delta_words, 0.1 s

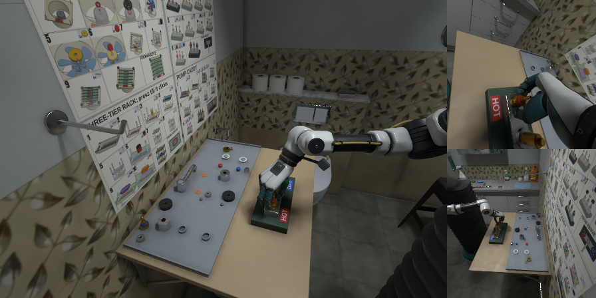R 144 553 526, -1 100 1, -85 0 -52, 32, tips 15 23 124, 24 70 125, 6 70 125, -10 41 63, -22 40 58. Base. Camera 638, -2 55 84, 100 3 0

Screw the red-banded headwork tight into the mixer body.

R left 1 up 1 tipnear 1 ccw 24 close 1t500499500i500500500m500500500r500500502l500500500 B500500500
